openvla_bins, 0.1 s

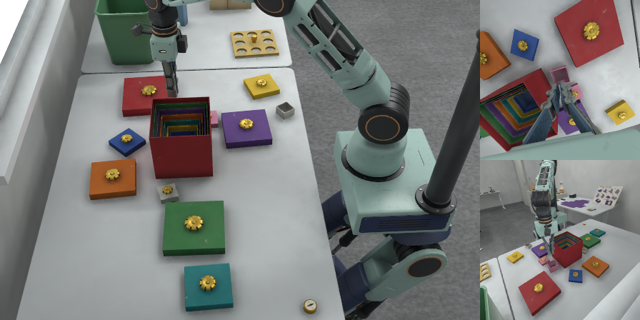R -184 -194 1484, 2 71 71, 11 -70 70, 5. Base. Camera 1857, 0 -70 -71

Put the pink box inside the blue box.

127 132 134 128 128 128 13 128 128 128
